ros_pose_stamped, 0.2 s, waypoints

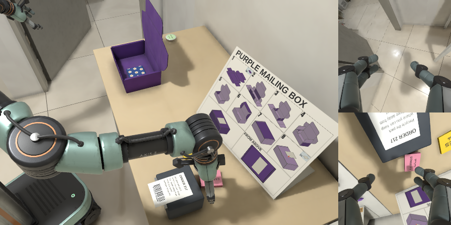R 392 -747 920, 13 -12 -98, 72 69 1, 81, tips 0 -50 146, 12 49 147, -12 49 147. L 484 383 927, 63 27 -73, -9 -91 -41, 66, tips 0 42 145, 12 -41 147, -12 -41 146. Base. Camera 66 -905 1623, 47 45 -76, 69 -73 -1
right_pose: {position: {x: 0.3917, y: -0.7474, z: 0.9196}, orientation: {x: 0.390, y: 0.917, z: -0.029, w: 0.083}}
right_gripper: {position: 0.0814}
right_thumb: {thumb_x: 0.0000, thumb_y: -0.0498, thumb_z: 0.1457}
right_index: {index_x: 0.0115, index_y: 0.0489, index_z: 0.1469}
right_middle: {middle_x: -0.0115, middle_y: 0.0485, middle_z: 0.1466}
left_pose: {position: {x: 0.4836, y: 0.3829, z: 0.9267}, orientation: {x: -0.924, y: 0.111, z: -0.318, w: 0.182}}
left_gripper: {position: 0.0661}
left_thumb: {thumb_x: 0.0000, thumb_y: 0.0418, thumb_z: 0.1451}
left_index: {index_x: 0.0115, index_y: -0.0414, index_z: 0.1467}
left_middle: {middle_x: -0.0115, middle_y: -0.0414, middle_z: 0.1464}
base: {forward: 0.0000, left: 0.0000, turn_left: 0.000}

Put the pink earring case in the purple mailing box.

right_pose: {position: {x: 0.3899, y: -0.7480, z: 0.9199}, orientation: {x: 0.390, y: 0.917, z: -0.029, w: 0.083}}
right_gripper: {position: 0.0819}
right_thumb: {thumb_x: 0.0000, thumb_y: -0.0500, thumb_z: 0.1457}
right_index: {index_x: 0.0115, index_y: 0.0492, index_z: 0.1469}
right_middle: {middle_x: -0.0115, middle_y: 0.0488, middle_z: 0.1465}
left_pose: {position: {x: 0.4818, y: 0.3823, z: 0.9279}, orientation: {x: -0.924, y: 0.110, z: -0.318, w: 0.182}}
left_thumb: {thumb_x: 0.0000, thumb_y: 0.0421, thumb_z: 0.1449}
left_index: {index_x: 0.0115, index_y: -0.0420, index_z: 0.1461}
left_middle: {middle_x: -0.0115, middle_y: -0.0410, middle_z: 0.1463}
base: {forward: 0.0114, left: 0.0057, turn_left: 0.019}
